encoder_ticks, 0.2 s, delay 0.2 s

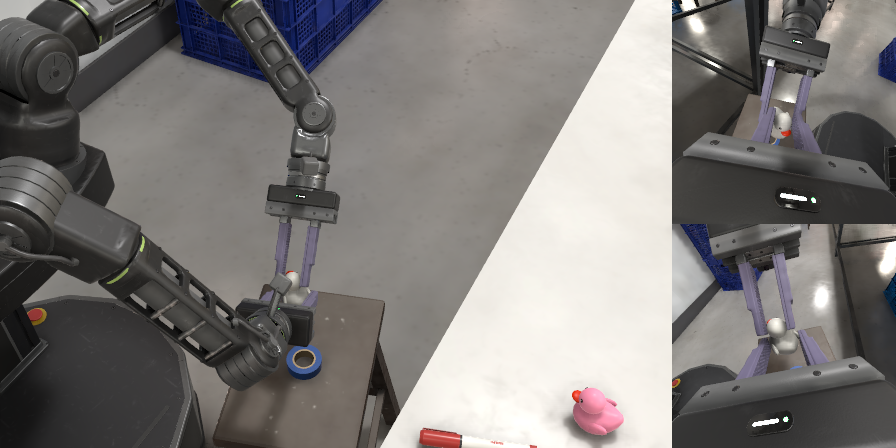R joints -29 82 -20 72 -104 -61 40, 477 230 638, -25 80 -54, 95 31 2, 49. L joints 83 60 57 107 -24 42 -97, 468 243 668, 24 -74 -63, -95 -30 -1, 30. Torso joints 429. Camera 941 -417 1623, -35 60 -72, 87 49 -2
1714,2982,1824,2865,864,1359,2501,49,2994,2733,2699,3271,1774,2522,944,30,429

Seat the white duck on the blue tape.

1714,2981,1824,2865,866,1360,2503,39,2992,2728,2697,3275,1772,2519,948,48,429
